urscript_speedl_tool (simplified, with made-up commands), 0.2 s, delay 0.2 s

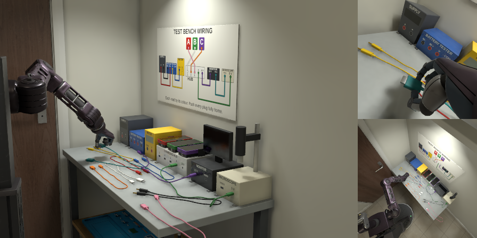R -338 473 1773, -20 96 18, 68 0 74, 8, tips 14 25 90, 18 53 92, 5 37 53, -8 35 47, -18 35 43. Base. Camera 523, 0 19 98, 100 0 0

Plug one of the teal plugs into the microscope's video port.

speedl(in_tool([-0.190, -0.022, -0.107, -0.17, 0.01, 0.56]), a=5)
rq_move(255)
set_thumb([0.003, 0.019, -0.010])
set_index([0.005, -0.020, -0.011])
set_middle([0.000, 0.000, 0.000])
set_ring([-0.005, 0.004, 0.001])
set_little([0.000, 0.000, 0.000])
set_base([0.000, 0.000, 0.00])
